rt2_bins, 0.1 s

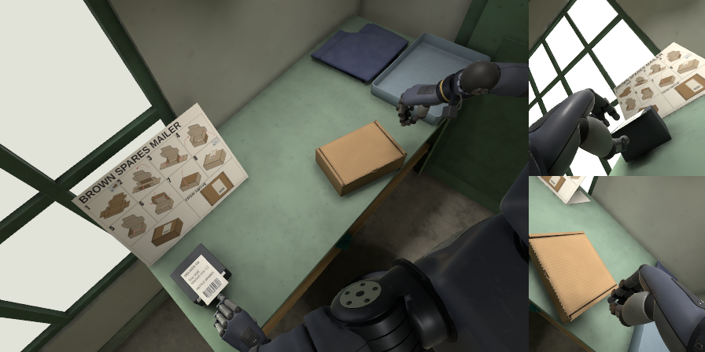R 468 -208 960, 1 3 -100, 87 49 2, 0, tips 14 42 123, 22 51 125, 4 50 125, -13 51 122, -28 53 110. L 277 462 881, 81 32 -50, -46 -18 -87, 17, tips 15 -24 124, 15 -70 125, 6 -43 74, -10 -40 66, -22 -39 60. Camera 69 321 1712, 51 -11 -86, -43 -89 -14

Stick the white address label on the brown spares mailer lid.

0 128 128 128 128 128 128 255 128 128 128 128 128 128 128 128 128 128 128 128 128 128 128 136 131 127 128 128 128 208 128 128 128 128 128 128 128 128 128 128 128 128 128 128 128
